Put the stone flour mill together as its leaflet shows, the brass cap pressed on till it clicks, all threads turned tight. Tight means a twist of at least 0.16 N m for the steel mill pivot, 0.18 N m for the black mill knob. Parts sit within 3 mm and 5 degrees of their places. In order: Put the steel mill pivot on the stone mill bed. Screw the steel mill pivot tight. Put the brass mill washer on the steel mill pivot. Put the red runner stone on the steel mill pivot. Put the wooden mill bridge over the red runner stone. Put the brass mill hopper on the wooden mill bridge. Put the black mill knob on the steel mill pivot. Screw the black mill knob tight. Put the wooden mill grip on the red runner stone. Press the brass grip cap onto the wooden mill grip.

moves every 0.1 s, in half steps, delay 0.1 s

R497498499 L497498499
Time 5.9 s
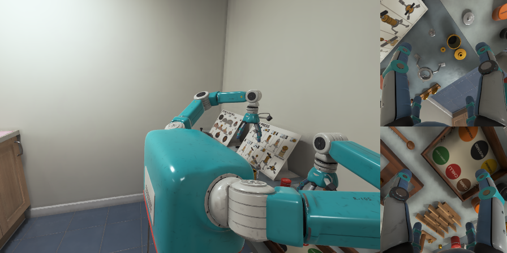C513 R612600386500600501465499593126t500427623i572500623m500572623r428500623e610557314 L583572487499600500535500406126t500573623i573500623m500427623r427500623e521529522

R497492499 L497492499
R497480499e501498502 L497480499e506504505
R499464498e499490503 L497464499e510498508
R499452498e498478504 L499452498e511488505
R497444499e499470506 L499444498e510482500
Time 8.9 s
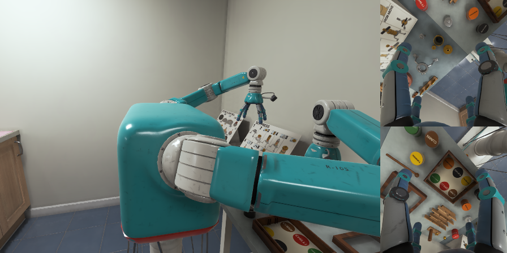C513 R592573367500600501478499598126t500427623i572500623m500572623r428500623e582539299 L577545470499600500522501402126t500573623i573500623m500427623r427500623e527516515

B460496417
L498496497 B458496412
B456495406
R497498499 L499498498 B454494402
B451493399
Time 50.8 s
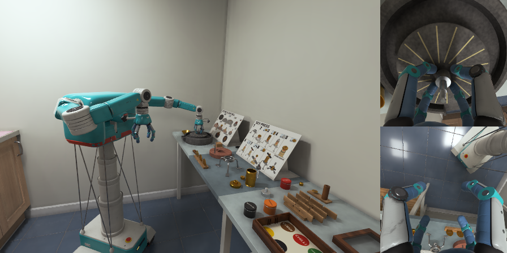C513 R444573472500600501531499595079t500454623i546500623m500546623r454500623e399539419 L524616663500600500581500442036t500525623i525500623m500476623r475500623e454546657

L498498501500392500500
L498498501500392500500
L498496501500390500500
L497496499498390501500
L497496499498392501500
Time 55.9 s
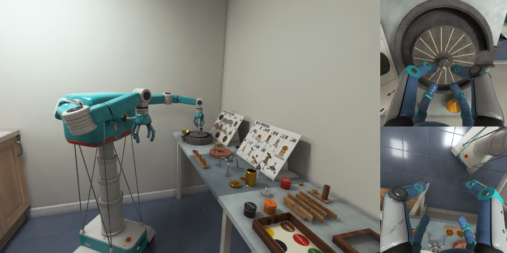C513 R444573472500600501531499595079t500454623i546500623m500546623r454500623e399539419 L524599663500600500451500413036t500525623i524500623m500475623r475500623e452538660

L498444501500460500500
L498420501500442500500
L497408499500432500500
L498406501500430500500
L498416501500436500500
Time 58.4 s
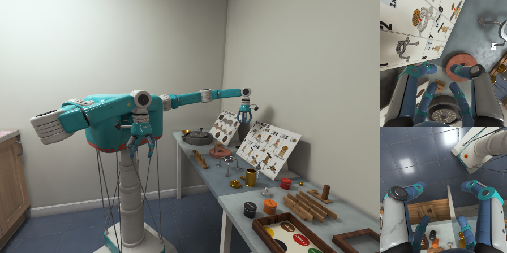C513 R455572422501600500566499575079t500454623i546500623m500546623r454500623e393539392 L604570565500600500487500401036t500525623i524500623m500475623r476500623e532526594

B572486448
L499498496 B571484449
B569483451
B567482455
B564480458
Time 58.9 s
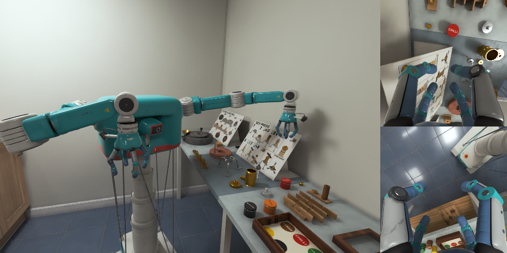C513 R454572385501600500584499555079t500454623i546500623m500546623r454500623e385539374 L636570482500600500461500408036t500525623i524500623m500475623r476500623e574526530

B559479461
L498496504 B554478466
B549476473
B542475479
B534474486
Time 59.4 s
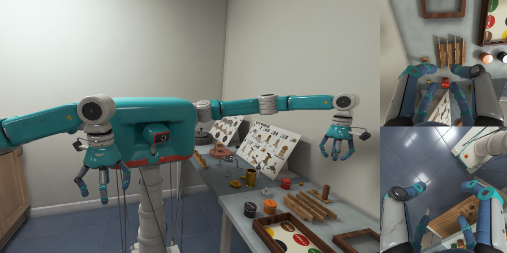C513 R447573356501600500593499536079t500454623i546500623m500546623r454500623e377539359 L645570413500600500442500418036t500525623i524500623m500475623r476500623e596526471

L497494507 B527473493
B519472502
L500496507 B511471509
R501496504 L500496507
hold
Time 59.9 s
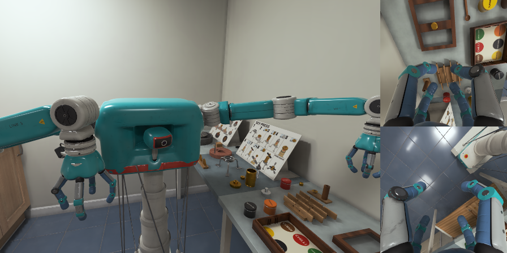C513 R443573345501600500596499528079t500454623i546500623m500546623r454500623e373539354 L645570387500600500436500423036t500525623i524500623m500475623r476500623e601526443

hold
hold
R497500495
hold
L500496507
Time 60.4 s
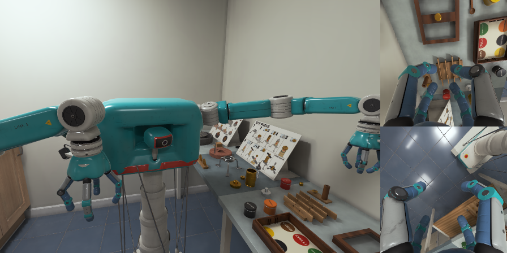C513 R446573345501600500595499531079t500454623i546500623m500546623r454500623e376539350 L647570393500600500439500421036t500525623i524500623m500475623r476500623e601526449

hold
hold
hold
L506512523500498500500 B500500500
L511526548500496500500
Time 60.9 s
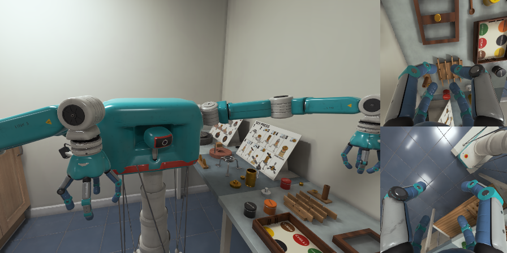C513 R446573345501600500595499531079t500454623i546500623m500546623r454500623e376539351 L647570393500600500439500421036t500525623i524500623m500475623r476500623e601526448

L518540568500494500500
L521548580500494500500
L521552583498494501500
L521552583498492501500
L522552582500492500500
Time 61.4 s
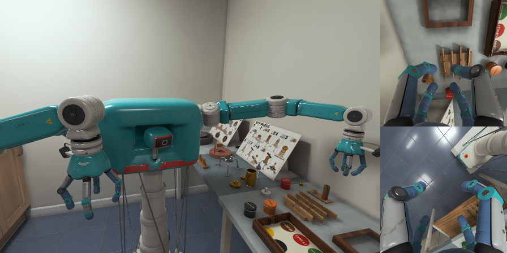C513 R446572346501600500595499531079t500454623i546500623m500546623r454500623e376539351 L652583413500600500443500418036t500525623i524500623m500475623r476500623e604528465

L522552582500494500500
L521552583500494500500
L521552583500494500500
L522554585500492500500
L522552582500492500500
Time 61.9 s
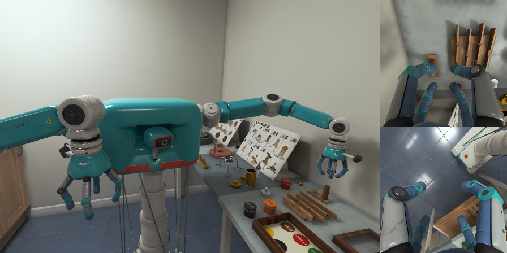C513 R446572346501600500595499531079t500454623i546500623m500546623r454500623e376539351 L657598435500600500449500414036t500525623i524500623m500475623r476500623e604527479

L521548576500494500500
L518542568500494500500
L513532554
L508522536499498498500
L504508517499498498500
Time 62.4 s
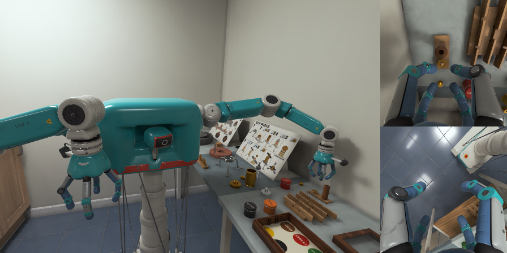C513 R446572346501600500595499531079t500454623i546500623m500546623r454500623e376539351 L662610453500600500453500412036t500525623i524500623m500475623r476500623e603529485

L500500507
hold
hold
L499526503
L496556505
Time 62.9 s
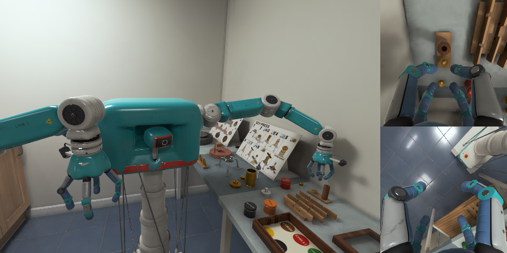C513 R446572346501600500595499531079t500454623i546500623m500546623r454500623e376539351 L662611454501600500454500411036t500525623i524500623m500475623r476500623e603529485

L495576506
L496578508
L497564507
L498544504
L498526501
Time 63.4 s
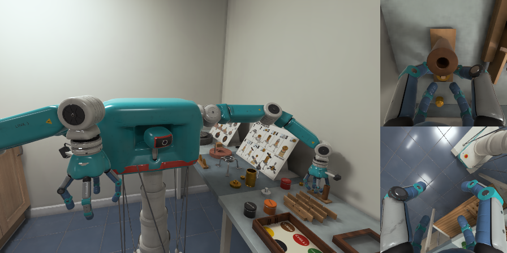C513 R446572346501600500595499531079t500454623i546500623m500546623r454500623e376539351 L662630456501600500454500411036t500525623i524500623m500475623r476500623e605539482

L498516501e502508489
hold
hold
Lr499500501
hold
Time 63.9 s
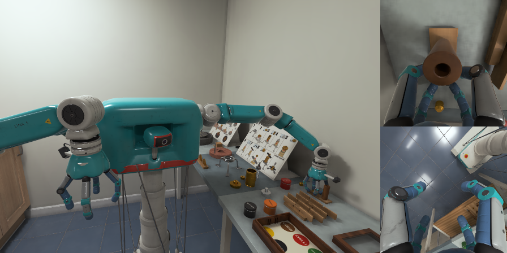C513 R446573346501600500595499531079t500454623i546500623m500546623r454500623e376539351 L662632456501600500454500411035t500525623i524500623m500476623r476500623e605541481

L499508498
L499500491
L500492486t500496500i496500500m500503500r503500501
L499492488i495500500m500505500r504500500
L499492496500500500500t500495500i495500500m500505500r506500500
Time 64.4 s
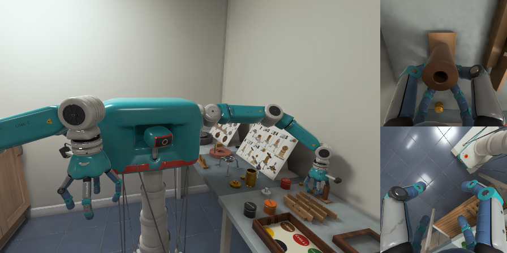C513 R446573346501600500595499531079t500454623i546500623m500546623r454500623e376539351 L662631454501600500454500411032t500523623i523500623m500477623r477500624e605541480

Lt500495500i495500500m500505500r506500500
Lt500496500i495500500m500503500r503500500
Lt500499500i498500499m500502499r502500499
Lt500499500i498500499m500503499r503500499
hold
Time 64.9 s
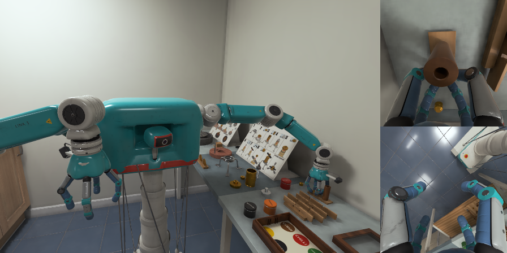C513 R446572346501600500595499531079t500454623i546500623m500546623r454500623e376539351 L662631454501600500454500411023t500518623i517500623m500482623r482500623e605541480

hold
hold
L500482500
L500464500
L499440503
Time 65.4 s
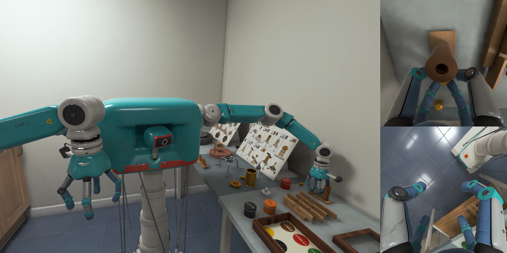C513 R446573346501600500595499531079t500454623i546500623m500546623r454500623e376539351 L662629454501600500454500411022t500517623i517500623m500482623r483500623e605540480

L499424503
L497416499
L491418494
L470432474
L447448454
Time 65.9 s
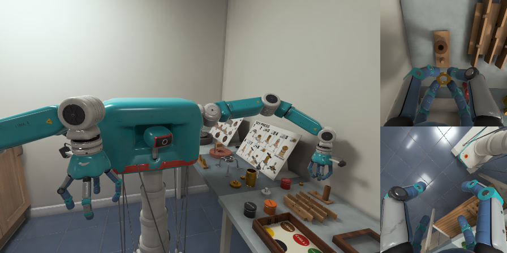C513 R446572346501600500595499531079t500454623i546500623m500546623r454500623e376539351 L660609452501600500454500411022t500517623i517500623m500482623r483500623e603528485

L430464441
L423478434
L421488431
L421492431
L420494429
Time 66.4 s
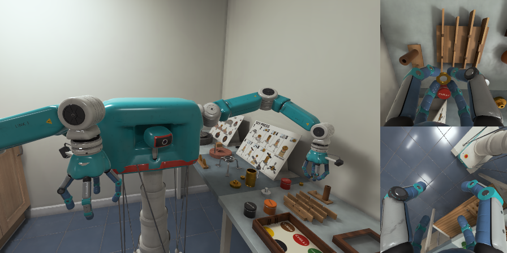C513 R446572346501600500595499531079t500454623i546500623m500546623r454500623e376539351 L641602435501600500454501411022t500517623i517500623m500482623r483500623e601521488

L418498430
L419498432
L418498430
L418498430
L419496432
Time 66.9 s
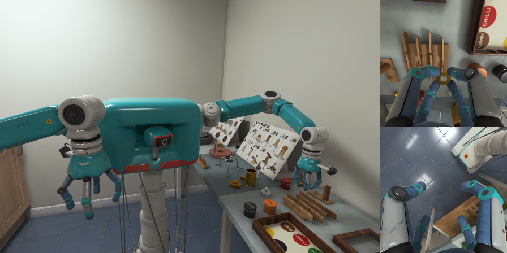C513 R446572346501600500595499531079t500454623i546500623m500546623r454500623e376539351 L619602415501600500454501411022t500517623i517500623m500482623r483500623e603524483

L419496432
L419496432e505524441
L419498432
L418498430
L419496432
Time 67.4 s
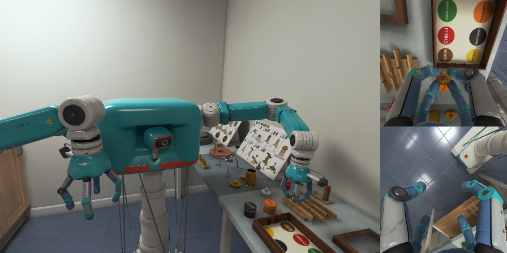C513 R446573346501600500595499531079t500454623i546500623m500546623r454500623e376540351 L597602396501600500454501411022t500517623i517500623m500482623r483500623e605531467

L419496432498500501500
L424498436
L430498441
L446496457
L464496472
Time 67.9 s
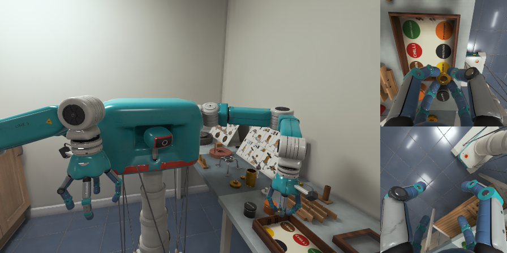C513 R446573346501600500595499531079t500454623i546500623m500546623r454500623e376539351 L577602378500600500454500411022t500517623i517500623m500482623r483500623e602539447

L481498486
hold
hold
hold
B498500501
